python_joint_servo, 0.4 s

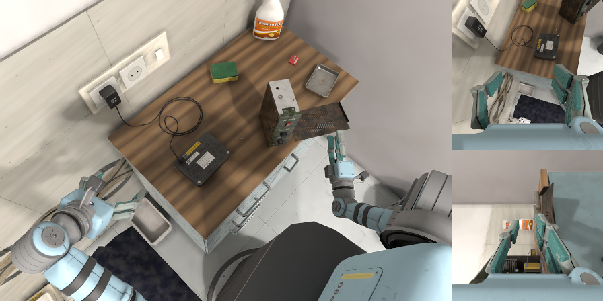R joints -22 17 50 -110 -65 71, 180 -537 55, 56 -83 0, 0 0 -100, 32. L joints 45 -7 76 34 -101 113, 531 22 278, 20 -63 -75, -98 -16 -13, 92. Torso joints 434. Camera 247 53 952, 20 -34 -92, -80 -59 4
right.servo_j([-0.388, 0.291, 0.877, -1.916, -1.136, 1.245])
right.gripper.move(0.032)
left.servo_j([0.781, -0.119, 1.318, 0.587, -1.759, 1.967])
left.gripper.move(0.092)
torso.move(0.434)

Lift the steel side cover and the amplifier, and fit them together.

right.servo_j([-0.417, 0.299, 0.940, -1.888, -1.125, 1.208])
left.servo_j([0.793, -0.120, 1.322, 0.588, -1.771, 1.978])
torso.move(0.392)
